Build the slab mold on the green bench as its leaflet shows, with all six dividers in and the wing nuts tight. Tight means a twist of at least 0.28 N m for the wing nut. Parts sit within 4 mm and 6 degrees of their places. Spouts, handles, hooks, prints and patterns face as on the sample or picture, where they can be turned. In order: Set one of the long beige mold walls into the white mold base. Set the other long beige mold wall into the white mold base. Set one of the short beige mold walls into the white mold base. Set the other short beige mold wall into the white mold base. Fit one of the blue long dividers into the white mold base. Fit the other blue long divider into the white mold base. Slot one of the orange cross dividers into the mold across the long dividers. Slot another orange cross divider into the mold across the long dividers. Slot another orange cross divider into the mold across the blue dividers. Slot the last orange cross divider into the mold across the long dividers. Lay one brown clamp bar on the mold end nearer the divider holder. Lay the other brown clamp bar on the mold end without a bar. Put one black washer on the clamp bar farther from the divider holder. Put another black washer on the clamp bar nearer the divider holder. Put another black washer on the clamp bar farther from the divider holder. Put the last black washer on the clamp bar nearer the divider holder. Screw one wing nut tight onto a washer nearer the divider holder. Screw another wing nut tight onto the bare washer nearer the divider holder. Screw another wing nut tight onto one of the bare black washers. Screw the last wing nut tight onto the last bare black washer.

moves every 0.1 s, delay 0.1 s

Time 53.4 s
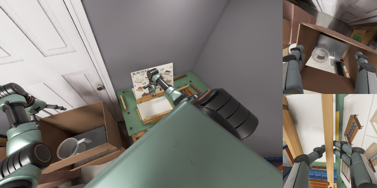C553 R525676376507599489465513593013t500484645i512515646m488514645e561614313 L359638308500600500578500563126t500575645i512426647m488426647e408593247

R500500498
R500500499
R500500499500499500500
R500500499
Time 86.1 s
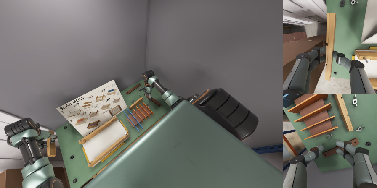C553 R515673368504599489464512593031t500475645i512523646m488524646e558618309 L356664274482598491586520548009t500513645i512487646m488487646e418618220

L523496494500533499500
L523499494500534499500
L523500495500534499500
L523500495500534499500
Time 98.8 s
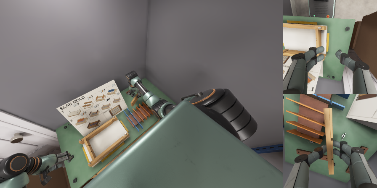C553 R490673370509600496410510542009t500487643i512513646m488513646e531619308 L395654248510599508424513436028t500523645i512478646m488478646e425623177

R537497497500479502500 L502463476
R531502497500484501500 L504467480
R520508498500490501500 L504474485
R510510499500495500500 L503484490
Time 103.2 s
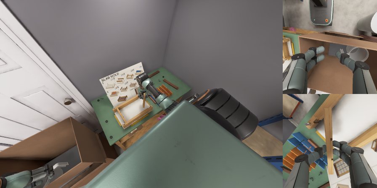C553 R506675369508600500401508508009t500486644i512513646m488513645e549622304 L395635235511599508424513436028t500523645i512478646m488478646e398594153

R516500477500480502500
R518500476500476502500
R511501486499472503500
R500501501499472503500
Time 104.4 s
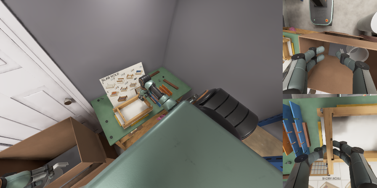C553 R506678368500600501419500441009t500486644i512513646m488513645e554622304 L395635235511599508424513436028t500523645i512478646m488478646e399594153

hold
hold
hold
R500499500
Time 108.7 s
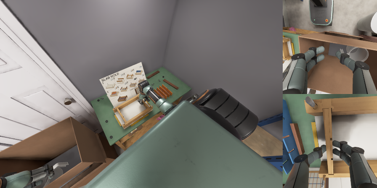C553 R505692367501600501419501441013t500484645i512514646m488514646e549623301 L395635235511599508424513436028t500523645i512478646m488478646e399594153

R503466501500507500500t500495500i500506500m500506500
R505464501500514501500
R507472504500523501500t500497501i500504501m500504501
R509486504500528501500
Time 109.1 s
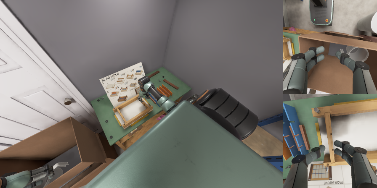C553 R506679368500600501414501449023t500479645i512519646m488519646e553622303 L395635235511599508424513436028t500523645i512478646m488478646e399594153

R510494505500532501500
R510498505500532501500i500501500m500501500
R510500506500533501500
R510501505500532502500
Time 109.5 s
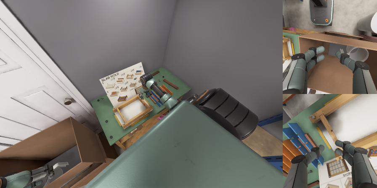C553 R509676370500600501401500490027t500477646i512521647m488521647e557620305 L395635235511599508424513436028t500523645i512478646m488478646e399594153

R510502505500532502500
R510502504500533501500
R510502505500533501500
R510502505500533501500
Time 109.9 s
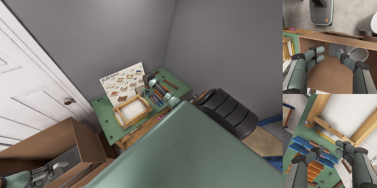C553 R513677373498600501406498535027t500477646i512522647m488522647e560619307 L395635235511599508424513436028t500523645i512478646m488478646e398594153

R510502505501532501500
R510502505501532501500
R509502504501532501500
R510502505501532501500
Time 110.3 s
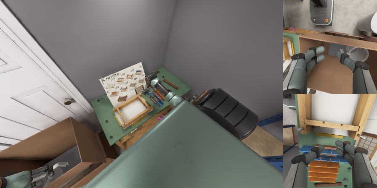C553 R517678375498600503432497573027t500477646i512522647m488522647e563618307 L395635235511599508424513436028t500523645i512478646m488478646e399594153

R510502505501532500500
R510502505501532500500
R509502505501532500500
R509502504501533500500
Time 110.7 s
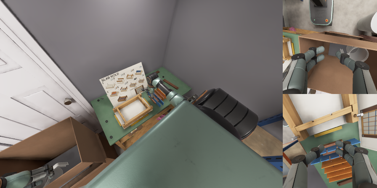C553 R520679377499600505471495596027t500477646i512522647m488522647e565617308 L395635235511599508424513436028t500523645i512478646m488478646e398594153

R509502504502533500500
R509502505502532500500
R510502505501532500500
R510501505501533500500
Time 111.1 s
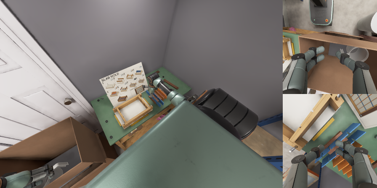C553 R524680379502600506517494598027t500477646i512522647m488522647e565616309 L395635235511599508424513436028t500523645i512478646m488478646e399594153

R509502505501532500500
R509502505502532500500
R509502505502531500500
R508502504501529500500
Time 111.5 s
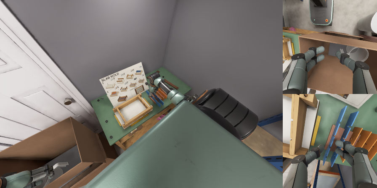C553 R528682382505600506559492580027t500477646i512522647m488522647e565615310 L395635235511599508424513436028t500523645i512478646m488478646e398594153

R506506503501521500500
R504508501500513500500
R502507499
hold
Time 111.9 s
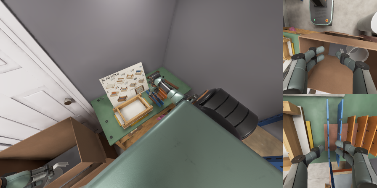C553 R530684383507600505581492558027t500477646i512522647m488522647e564615311 L395635235511599508424513436028t500523645i512478646m488478646e398594153

hold
hold
Rt500506500i500495500m500495500
hold
Ri500495500m500495500
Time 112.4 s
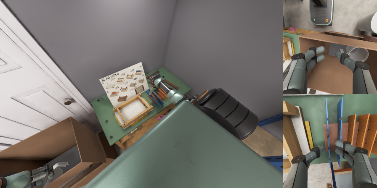C553 R530685383507600505581492557026t500478646i512521647m488521647e564615311 L395635235511599508424513436028t500523645i512478646m488478646e398594153

Rt500503499
Rt500509497i500493498m500493498
Rt500500499i500499500m500499500
Rt500498500
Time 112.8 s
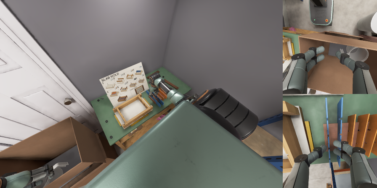C553 R530685383507600505581492557014t500485645i512516646m488516646e564615311 L395635235511599508424513436028t500523645i512478646m488478646e398594153

hold
Rt500498501
hold
hold
R501506500
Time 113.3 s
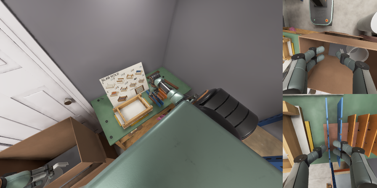C553 R530685383507600505581492557015t500483645i512516646m488516646e564615311 L395635235511599508424513436028t500523645i512478646m488478646e398594153

R500513500
R500518499
R500519499501500499500
R500517498
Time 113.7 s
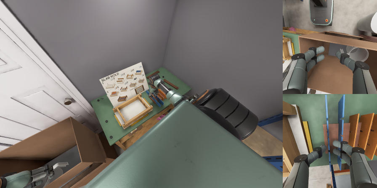C553 R530689384507600505581492557015t500483645i512516646m488516646e562616311 L395635235511599508424513436028t500523645i512478646m488478646e398594153

R501512499
R501506499
hold
hold
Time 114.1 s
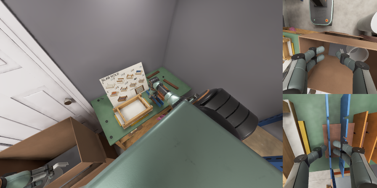C553 R530695383508600505581491557015t500483645i512516646m488516646e559617310 L395635235511599508424513436028t500523645i512478646m488478646e399594153

Rt500504500i500496500m500496500
Rt500505500i500495500m500495500
hold
Rt500505500i500495500m500495500
Rt500505500i500495500m500495500
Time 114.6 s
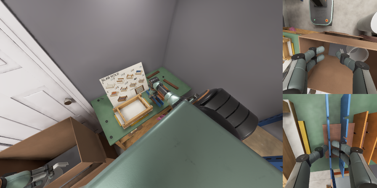C553 R530695383508600505581491557007t500487645i512512647m488512647e559617310 L395635235511599508424513436028t500523645i512478646m488478646e399594153

Rt500505500i500495500m500495500
Rt500501500i500495500m500495500
Rt500503498i500497498m500497498
Rt500509495i500494496m500494496
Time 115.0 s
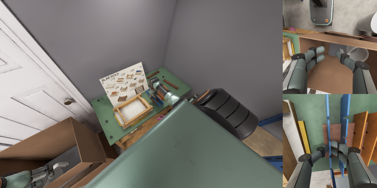C553 R530695383508600505581491557001t500490646i512508647m488508647e559617311 L395635235511599508424513436028t500523645i512478646m488478646e398594153

Rt500516492i500491495m500491495
Ri500490495m500490495
R500497499i500490496m500490496
R500487499
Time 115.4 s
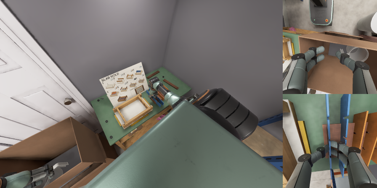C553 R530695383508600505581491557000t500492645i512508646m488507646e559617310 L395635235511599508424513436028t500523645i512478646m488478646e398594153

R501474499
R501460500
R500450498
R493448493500494501500
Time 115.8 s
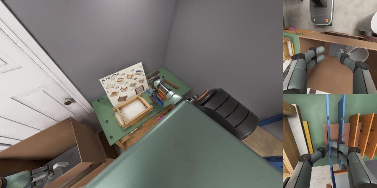C553 R530686383508600506581490557000t500492645i512508646m488508646e563616311 L395635235511599508424513436028t500523645i512478646m488478646e399594153

R484453486499487500500
R472469478499478500500
R463485472499471500500
R458495467499468500500
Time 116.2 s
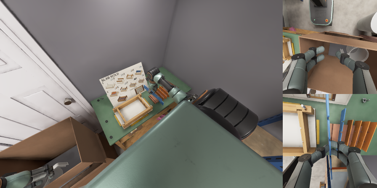C553 R523668378506600507570491571000t500492645i512508646m488508646e567614311 L395635235510599508424513436028t500523645i512478646m488478646e398594153

R457498467499467500500
R459499467500467500500
R458500467499466500500
R460500468499467500500
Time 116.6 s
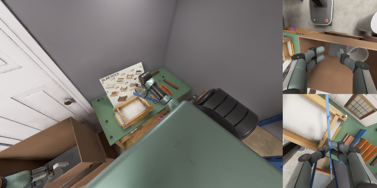C553 R506667365503600508530491595000t500492645i512508646m488508646e556623301 L395635235511599508424513436028t500523645i512478646m488478646e399594153

R459500469499467501500
R460502472500467501500
R462505479500466500500
R469513496499468500500
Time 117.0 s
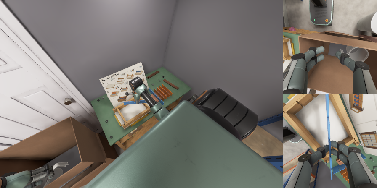C553 R489667353498600508484492598000t500492645i512508646m488508646e540628289 L395635235511599508424513436028t500523645i512478646m488478646e399594153

R475521511499470500500
R485523516500478500500
R493519512500487501500
R499510505500494501500
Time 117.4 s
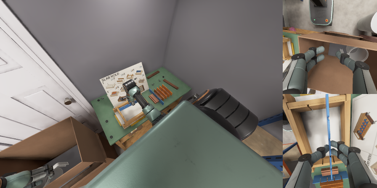C553 R478675355496600506446493584000t500492645i512508646m488508646e530626290 L395635235511599508424513436028t500523645i512478646m488478646e399594153

hold
hold
R501499499
hold
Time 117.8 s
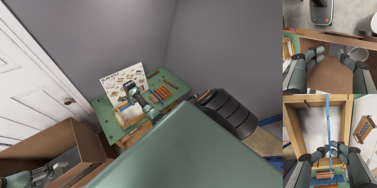C553 R477677356495600506442493581000t500492645i512508646m488508646e530626291 L395635235511599508424513436028t500523645i512478646m488478646e399594153

R501501500501501500500
R501503499502501501500
R501504498
R501504499
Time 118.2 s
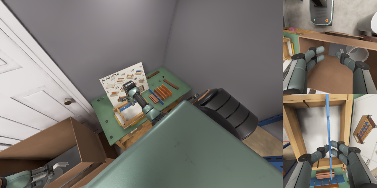C553 R477678356495600507443492582000t500492645i512508646m488508646e530626290 L395635235511599508424513436028t500523645i512478646m488478646e399594153

R501504499
R501504500
R501503500
hold
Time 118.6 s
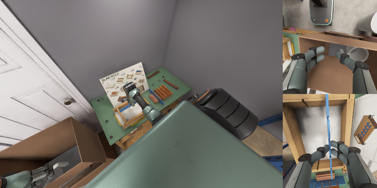C553 R477680356495600507443491582000t500492645i512508646m488508646e530626290 L395635235511599508424513436028t500523645i512478646m488478646e399594153

hold
hold
R502505499
R502512500
R502516500
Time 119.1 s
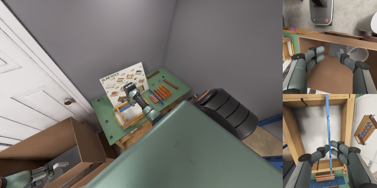C553 R477681356495600507443491582000t500492645i512508646m488508646e530627289 L395635235511599508424513436028t500523645i512478646m488478646e399594153

R501517500
R501516500
R501515499
R501511499
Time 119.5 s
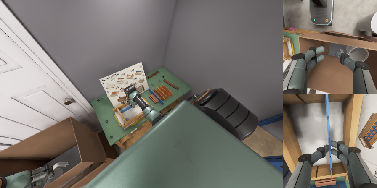C553 R477689356495600507443491582000t500492645i512508646m488508646e530626289 L395635235511599508424513436028t500523645i512478646m488478646e399594153

R501507499
hold
R501500500
hold
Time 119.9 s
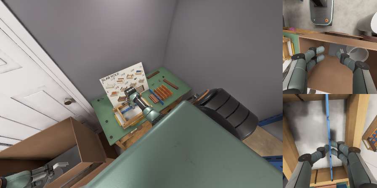C553 R477692356495600507443491582000t500492645i512508646m488508646e530626290 L395635235511599508424513436028t500523645i512478646m488478646e399594153

hold
Rt500507497i500495498m500494498
R501499500t500501500i500499500m500499500
R501498500t500498500i500502500m500502500
R501496500t500497500i500503500m500503500
R502487500t500497499i500504499m500504499
R504477501500501500500t500495500i500505500m500505500
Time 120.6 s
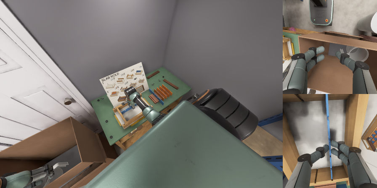C553 R477692356495600507443491582003t500490645i512510646m488510647e530626290 L395635235511599508424513436028t500523645i512478646m488478646e399594153

R514471506500509500500t500495500i500505500m500505500
R526473513500518500500
R537483520500526500500
R543495523500531500500
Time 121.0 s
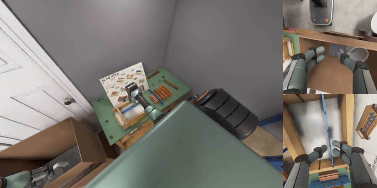C553 R482681358496600508453491588013t500485645i512515646m488515646e535627292 L395635235511599508424514436028t500523645i512478646m488478646e399594153

R545501524500533500500
R545501524500533500500
R544501523500532500500
R544501523500532500500
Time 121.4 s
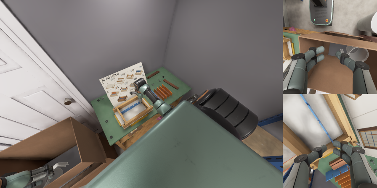C553 R499681368500600509496491599014t500484645i512515646m488515646e547624299 L395635235511599508424513436028t500523645i512478646m488478646e398594153

R544501523500532500500
R544501524500533500500
R544501524500533500500
R544501524500532500500
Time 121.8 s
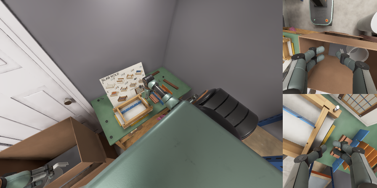C553 R517681378504600508540491591014t500484645i512515646m488515646e559619307 L395635235511599508424513436028t500523645i512478646m488478646e399594153

R543501522500531500500
R538501520501528500500
R527504514501520500500
R515508507500511500500
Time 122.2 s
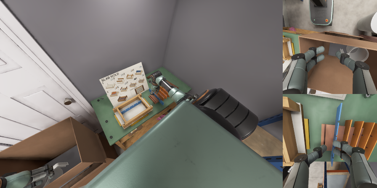C553 R534682387507600505575491565014t500484645i512515646m488515646e566613313 L395635235511599508424513436028t500523645i512478646m488478646e398594153

R506506502500505500500
hold
R500499499
hold
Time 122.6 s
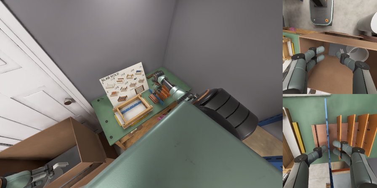C553 R538685389507600504582492557014t500484645i512515646m488515646e566612315 L395635235511599508424513436028t500523645i512478646m488478646e398594153

R501500499
R500506499
R500513499
R500518499
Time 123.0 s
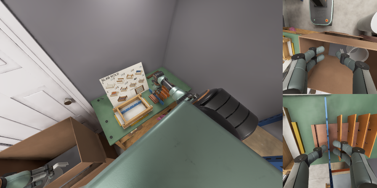C553 R538687389507600505582491557014t500484645i512515646m488515646e565612315 L395635235510599508424513436028t500523645i512478646m488478646e398594153

R500520498
R500517498
R501512499
R501506499
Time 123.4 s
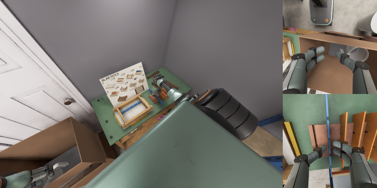C553 R538694389507600504582491557014t500484645i512515646m488515646e562614315 L395635235511599508424513436028t500523645i512478646m488478646e399594153

hold
R500499499
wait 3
Rt500504500i500496500m500496500
hold
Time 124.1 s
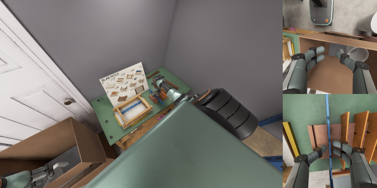C553 R538695389507600505582491557014t500484645i512515646m488515646e561614315 L395635235511599508424513436028t500523645i512478646m488478646e399594153

Ri500496500m500496500
Rt500504500i500496500m500495500
Rt500504500i500496500
Ri500496500m500495500
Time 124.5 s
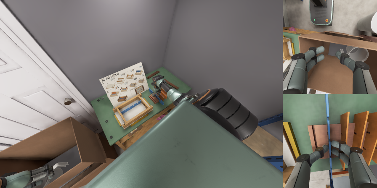C553 R538695389507600505582491557005t500489645i512511646m488510646e561614315 L395635235511599508424513436028t500523645i512478646m488478646e398594153

Rt500504500i500496500m500495500
Rt500499500i500501500m500499500
Rt500505497i500497498m500496498
Rt500511495i500492497m500492496
Rt500515493i500489495m500489495
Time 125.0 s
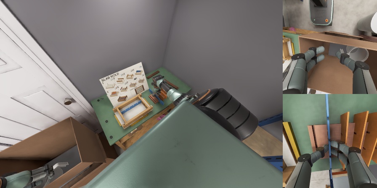C553 R538695389507600505582491557002t500490645i512509646m488508647e561614315 L395635235511599508424513436028t500523645i512478646m488478646e398594153

Rm500490495
Rm500489495
hold
hold
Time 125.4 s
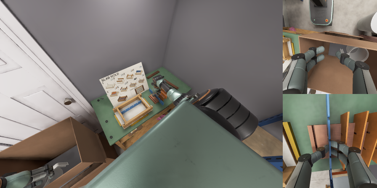C553 R538695389507600505582491557000t500492645i512508646m488507646e561614315 L395635235511599508424513436028t500523645i512478646m488478646e398594153

R501486499
R501473499
R501458500
R500450498500499500500
